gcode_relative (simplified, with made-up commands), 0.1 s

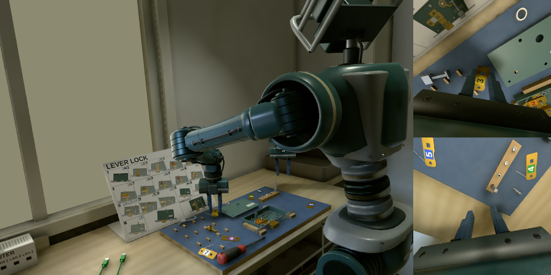R 459 -279 112, 0 0 -100, 75 66 0, 35. L 498 99 53, 1 0 -100, -71 -70 -1, 26. Base. Camera -350 806 550, 76 -62 -19, -64 -77 -7

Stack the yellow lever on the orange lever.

T2 G91 G1 X-16.2 Y-8.6 Z3.8 A-0.1 B-0.1 C-4.6 S17.3
